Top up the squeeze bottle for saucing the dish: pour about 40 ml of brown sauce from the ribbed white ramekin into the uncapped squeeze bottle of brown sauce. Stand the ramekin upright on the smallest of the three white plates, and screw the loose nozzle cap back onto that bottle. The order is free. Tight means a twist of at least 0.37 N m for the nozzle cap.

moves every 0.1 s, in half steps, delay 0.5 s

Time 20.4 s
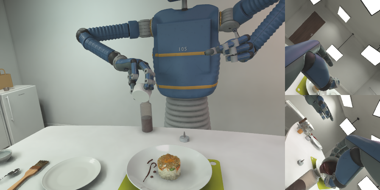C514 R496555486513577437563444445080t527520698i542626700m511625699r482568590e399481621 L578513468404511475478521595035t527467698i527383700m511430620r482435607e697435508

R503496507492500503500
R503496507492500503500
R503496507492500503500
R503498507492500503500
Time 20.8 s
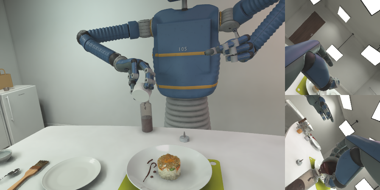C514 R496555486512574434563443448080t527520698i542626700m511625699r482568590e398485623 L578513468404511475478521595035t527467698i527383700m511430620r482435607e697435508

R501496506492500503500
R501498506492500503500
R501496506492500503500
R503496507492500503500
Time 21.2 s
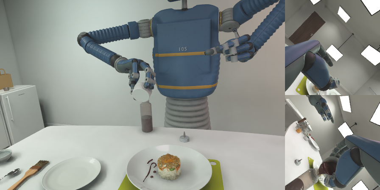C514 R496555487511571430564441451080t527520698i542626700m511625699r482568590e398488625 L578513468404511475478521595035t527467698i527383700m511430620r482435607e697435508

R503496507492500503500
R503496507492500503500
R503496507492500503500
R503496507492500503500
